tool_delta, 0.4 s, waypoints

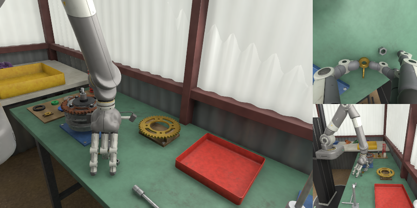R -154 492 593, 0 99 -11, 6 -11 -99, 23, tips 0 -26 158, 30 99 175, 0 20 161, -30 99 175. Base. Camera 1243, 2 44 90, 100 -5 0

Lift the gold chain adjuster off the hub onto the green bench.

R500500500500500500503t500498500i500500500m500502500r500500500 B500500500
